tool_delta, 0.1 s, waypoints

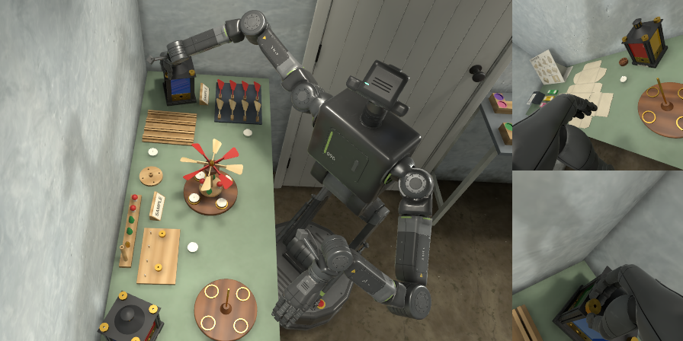R -230 1342 1411, 0 100 0, -42 0 91, 18, tips 14 30 124, 24 63 125, 6 62 125, -10 41 57, -22 42 51. L 223 1234 433, 0 100 0, 74 0 67, 96, tips 15 12 123, 21 -106 124, 4 -106 125, -13 -107 122, -28 -104 102. Base. Camera 1521, 8 81 57, 99 -10 0

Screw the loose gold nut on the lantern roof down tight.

R501499501500500519499t501501500i501501500m500501500r500500501l501499500 L500500500500500500500 B500500500
